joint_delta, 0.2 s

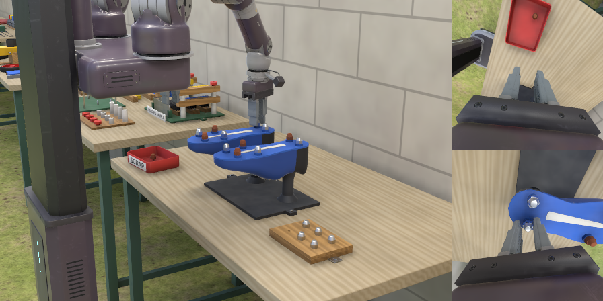R joints -35 72 14 51 1 43 -77, 487 114 193, -1 1 -100, -93 -37 0, 25. L joints 32 6 77 82 -2 15 -106, 305 342 235, 0 1 -100, 97 24 0, 30. Torso joints 944. Base. Camera -439 -1363 641, 46 84 -30, 87 -49 -1

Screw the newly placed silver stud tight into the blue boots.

R498499502499493500204499 B500500500
